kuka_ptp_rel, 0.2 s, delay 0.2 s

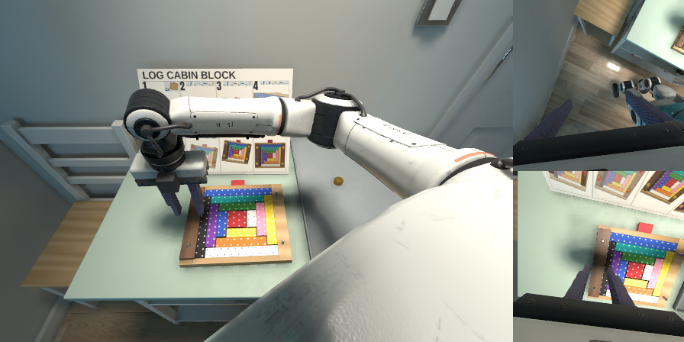R joints 72 22 -75 94 -107 99 99, 461 -74 74, 0 0 -100, -52 -86 0, 42. L joints 33 120 -10 124 126 -96 25, 259 402 307, 0 0 -100, 0 -100 0, 128. Torso joints 357. Base. Head -34 48. Camera 135 -44 524, 55 -38 -74, -56 -83 0

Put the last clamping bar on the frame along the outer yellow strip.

SET_base({forward 0.0, left 0.0, turn_left -0.06})
